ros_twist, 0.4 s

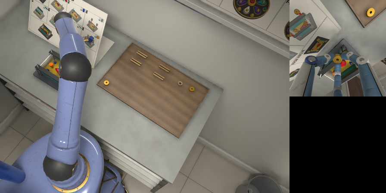R 486 305 965, 0 0 -100, -97 -26 0, 21, tips 0 -19 146, 15 9 146, -17 9 146. Base. Camera 39 -266 2079, 38 15 -91, 53 -85 7

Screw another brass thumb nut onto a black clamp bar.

twist: {linear: {x: -0.041, y: 0.212, z: 0.025}, angular: {x: 0.01, y: 0.00, z: 0.53}}
gripper: {position: 0.006}
thumb: {thumb_x: 0.000, thumb_y: 0.004, thumb_z: 0.000}
index: {index_x: -0.002, index_y: -0.003, index_z: 0.000}
middle: {middle_x: 0.002, middle_y: -0.001, middle_z: -0.001}
cmd_vel: {linear: {x: 0.000, y: 0.000}, angular: {z: 0.000}}
